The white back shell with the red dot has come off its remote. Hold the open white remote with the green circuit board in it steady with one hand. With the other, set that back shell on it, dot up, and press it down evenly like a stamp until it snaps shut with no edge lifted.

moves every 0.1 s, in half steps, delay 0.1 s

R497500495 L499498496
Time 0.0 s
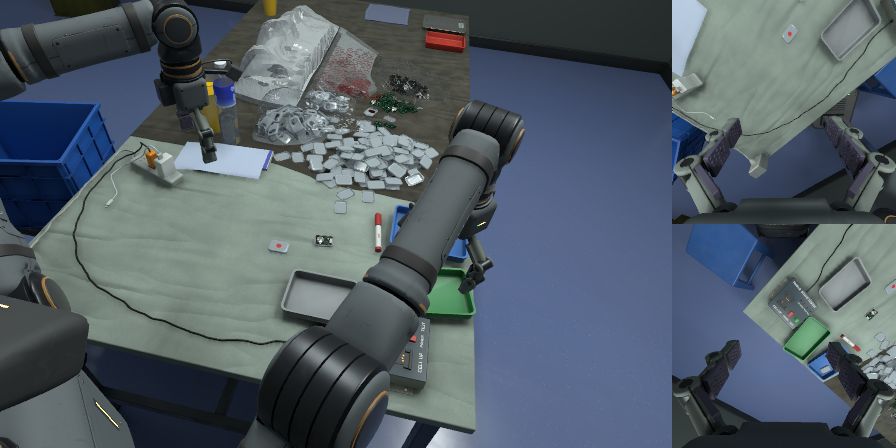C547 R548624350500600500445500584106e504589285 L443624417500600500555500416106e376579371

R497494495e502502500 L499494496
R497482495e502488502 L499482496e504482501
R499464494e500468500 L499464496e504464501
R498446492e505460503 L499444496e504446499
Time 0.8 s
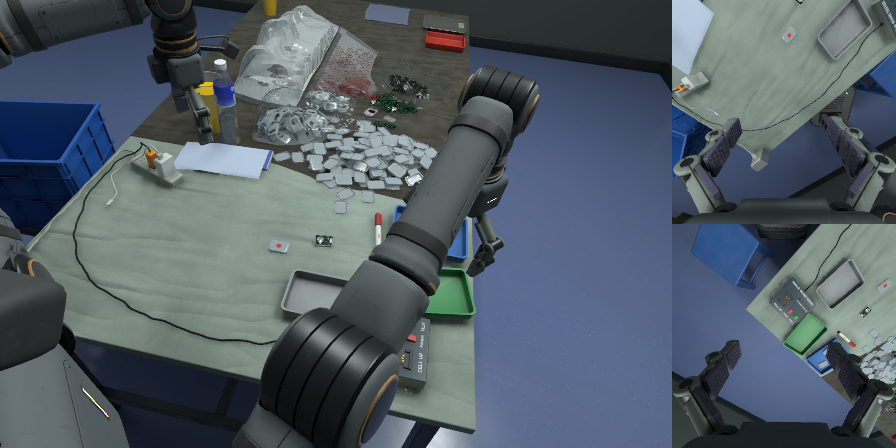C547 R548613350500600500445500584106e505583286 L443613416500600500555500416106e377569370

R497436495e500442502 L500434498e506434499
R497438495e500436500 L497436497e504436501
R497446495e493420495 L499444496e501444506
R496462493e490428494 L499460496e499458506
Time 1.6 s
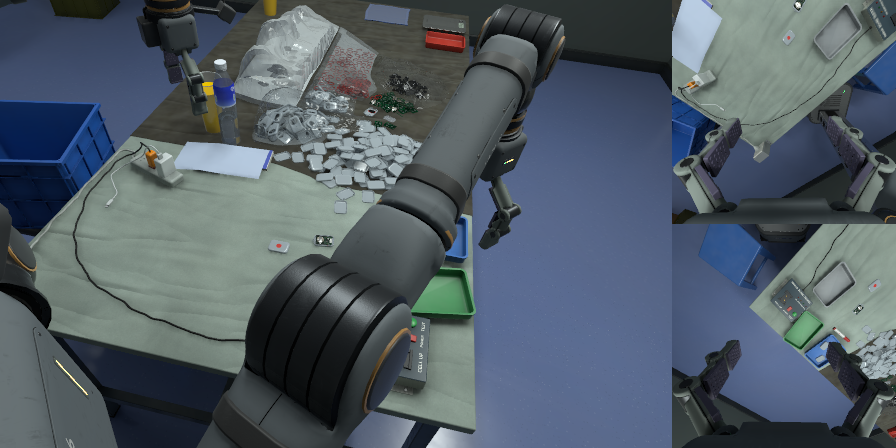C547 R548599351500600499445500584106e504565285 L443600417500600500555500416106e377554371

hold
hold
hold
R499500494
R500508500505500503500
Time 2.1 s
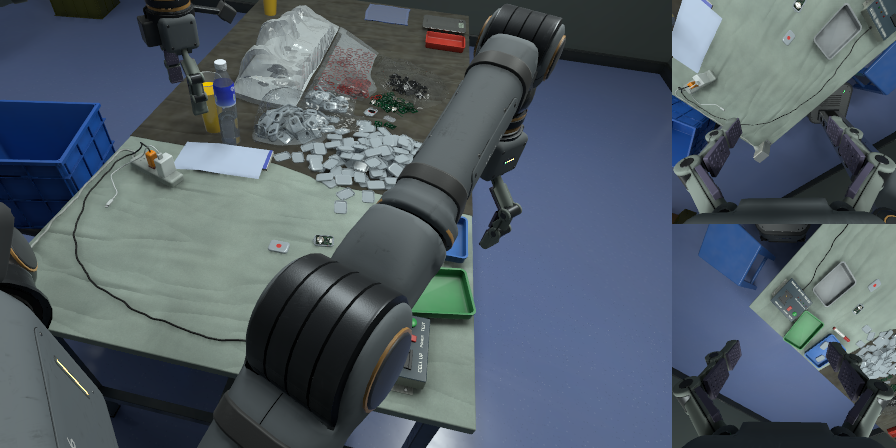C547 R548599351500600500445500584106e504565285 L443599417500600500555500416106e377553371

R501518506508502507500
R503530514510502510500
R504542520516504515500e530560508
R507556525518506519500e534578507
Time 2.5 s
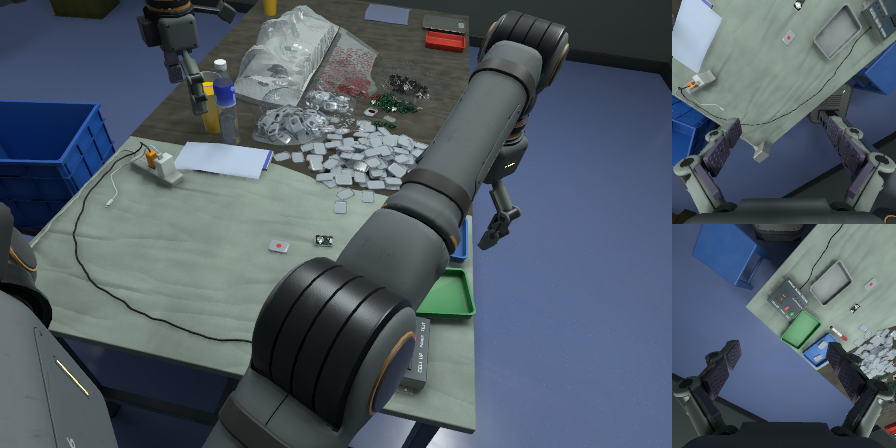C547 R548601352497600502446497584106e506567285 L443599417500600500555500416106e377553371

R508568529523508522500e541592508
R508578529526510525500
R507588525529512529500
R506596519529514531500
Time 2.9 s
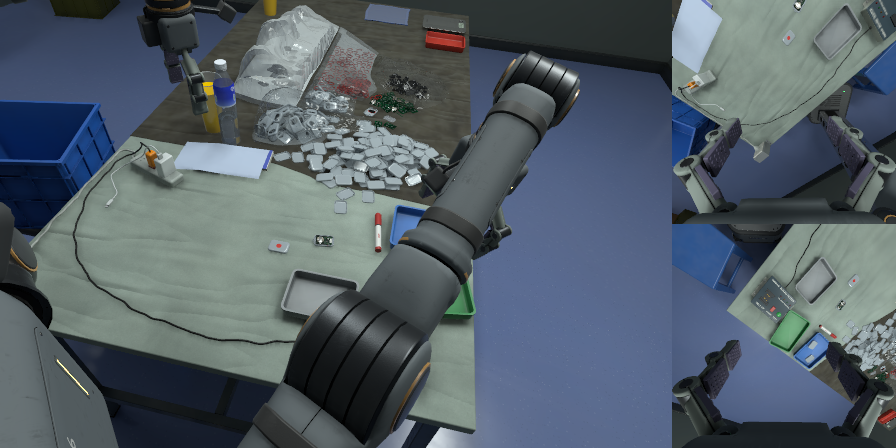C547 R550611357487598513450482585106e511580286 L443599417500600500555500416106e377553371

R503604512530518532500
R500610502530520534500
R492618493530522536500
R482630483525528542500
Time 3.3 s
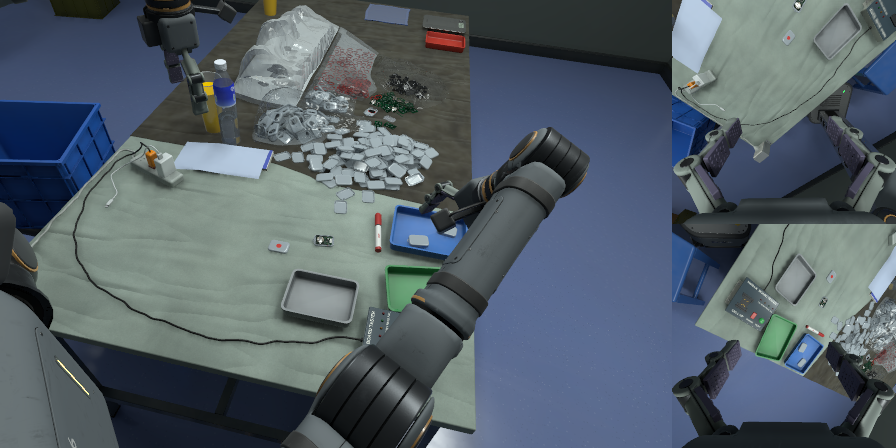C547 R551627360473591530462461584106e516602285 L443599417500600500555500416106e377554371

R466646475517536550500
R448660466507544562500
R432670460497550572500
R420668452490554578500
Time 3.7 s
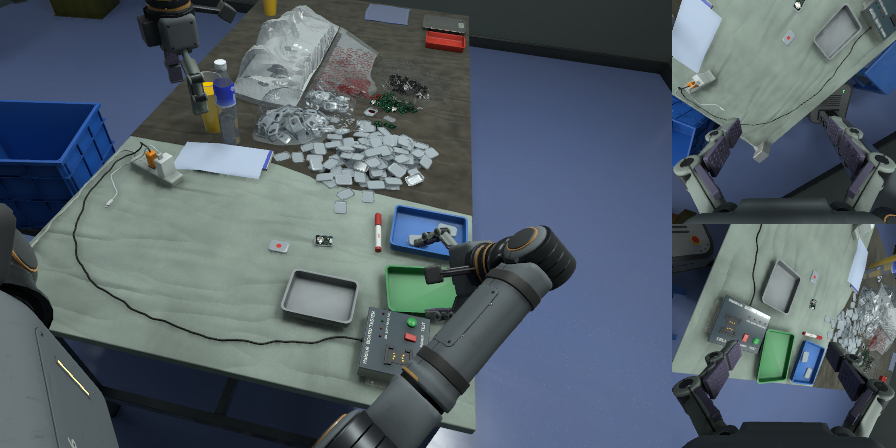C547 R547649358459579546489446583106e513627278 L443599417500600500555500416106e377554371

R415658447486552579500
R410644442484550577500
R411626440483544573500
R413610439482540567500
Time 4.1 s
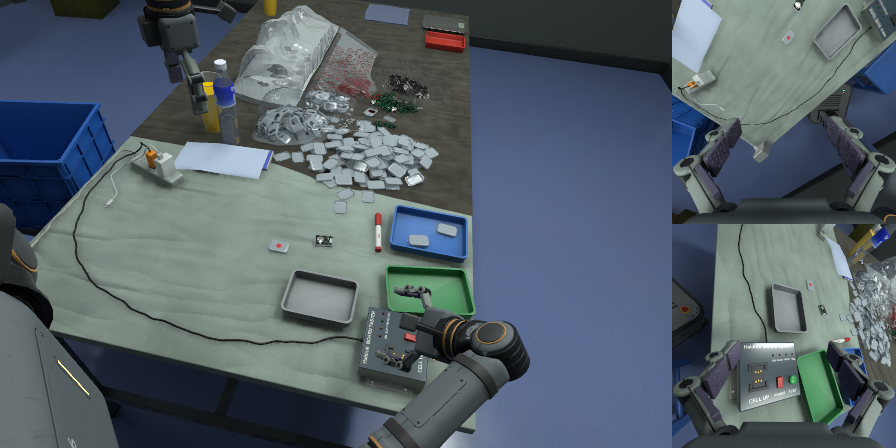C547 R534674351444561556535456583106e503649267 L443599417500600500555500416106e377554371

R419592440481536562500
R426576444483530555500
R436560450486526548500
R448546458488520539500
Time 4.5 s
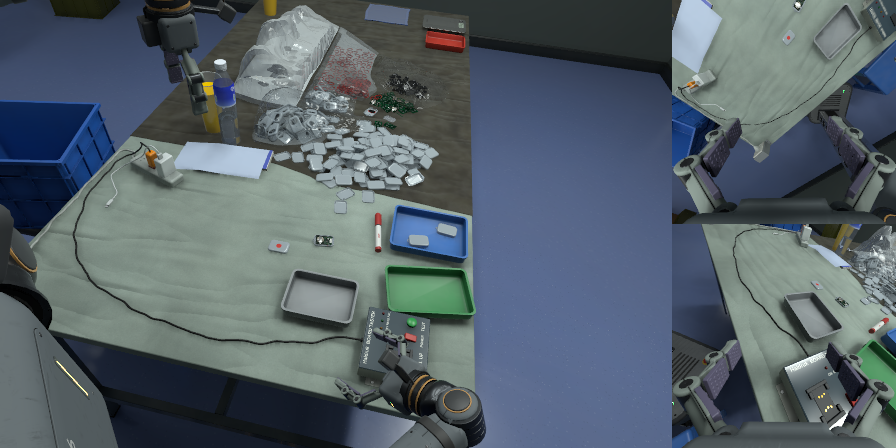C547 R522690342438546564563481575106e492661256 L443599417500600500555500416106e377553371

R460532468490514529500
R473520477494510520500
R485510487496504511500
R492504493
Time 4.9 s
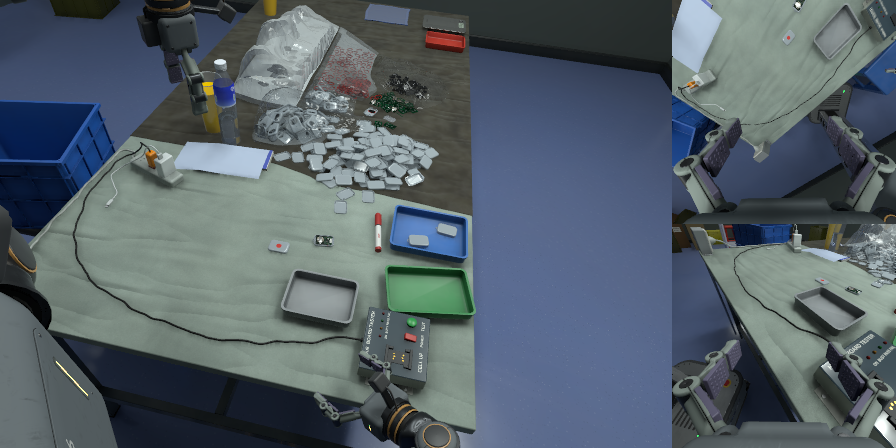C547 R514697336437538567572498569106e485665250 L443599417500600500555500416106e377553371

hold
hold
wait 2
R499496496
R499496494
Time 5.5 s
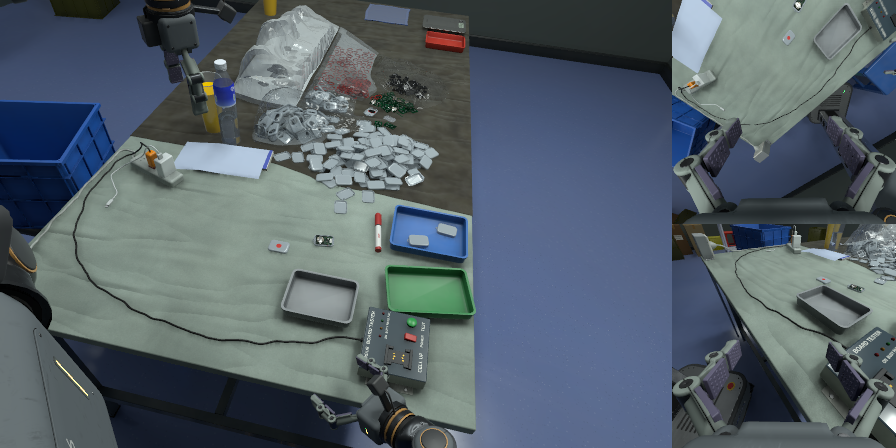C547 R514698336436538567573500569106e485666250 L443599417500600500555500416106e377553371

hold
hold
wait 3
L498500500502500498500
L498502511503502493500
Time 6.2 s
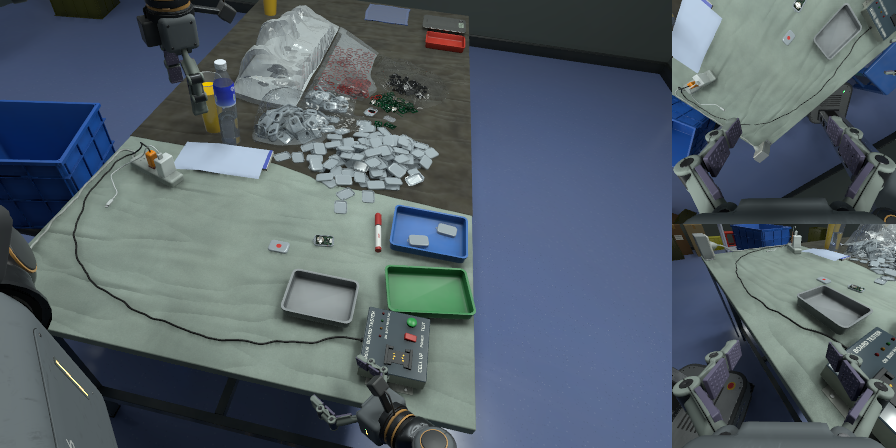C547 R513697335436538567573500569106e484666249 L443599417500600500555500416106e377553371

L497506525504504489500
L499510541505506485500
L498518558506508478500
L499526572509510474500
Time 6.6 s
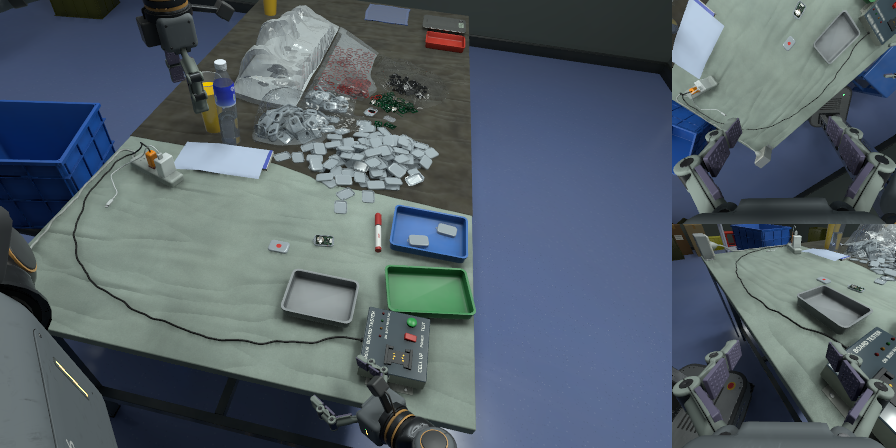C547 R514697335436538567573500569106e484666249 L443600420504600501553499415106e375557372

L498538584510510469500
L500550592512510469500
L501564600513510466500
L508580603515512466500
